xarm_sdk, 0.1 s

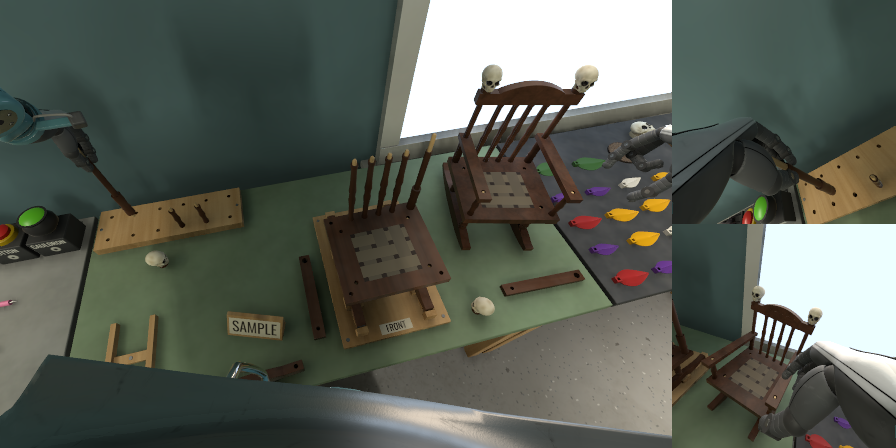R 525 -444 1048, -8 42 -90, 98 18 -1, 39, tips 15 9 124, 15 84 125, 6 44 75. L 477 530 1022, -3 1 -100, -85 -53 2, 6, tips 15 -36 125, 24 -57 125, 6 -57 125. Base. Camera 106 8 1457, 55 6 -84, 11 -99 0
right.set_servo_cartesian([524.8, -443.6, 1048.0, -179.5, -25.2, 100.3])
right.set_gripper_position(349)
right.move_thumb(15.1, 9.5, 124.3)
right.move_index(15.3, 83.9, 125.4)
right.move_middle(6.2, 43.7, 74.7)
left.set_servo_cartesian([476.8, 530.3, 1022.1, 178.9, 1.6, -57.7])
left.set_gripper_position(50)
left.move_thumb(15.0, -36.3, 124.6)
left.move_index(23.8, -57.1, 125.5)
left.move_middle(6.4, -56.9, 125.2)
base.move(0.0, 0.0, 0.0)

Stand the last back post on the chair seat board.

right.set_servo_cartesian([524.9, -443.6, 1047.9, -179.5, -25.2, 100.3])
right.set_gripper_position(350)
right.move_thumb(15.1, 9.3, 124.3)
right.move_index(15.2, 83.1, 125.5)
right.move_middle(6.2, 43.8, 74.8)
left.set_servo_cartesian([470.5, 477.5, 1033.1, 177.8, 1.5, -59.3])
left.set_gripper_position(13)
left.move_thumb(15.0, -38.9, 123.9)
left.move_index(23.3, -54.9, 124.8)
left.move_middle(6.3, -55.7, 124.7)
base.move(-0.1, 0.2, 0.0)
